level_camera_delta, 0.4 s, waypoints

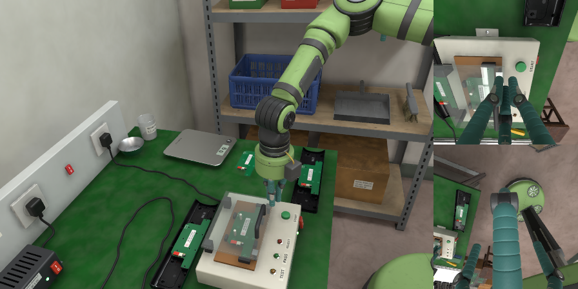R 471 316 920, 0 100 0, 82 0 57, 102. L 88 563 567, 0 100 0, 98 0 17, 10. Camera 674, -5 57 82, 100 8 0

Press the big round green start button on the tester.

R502500500500500500500 L531537493500500500500
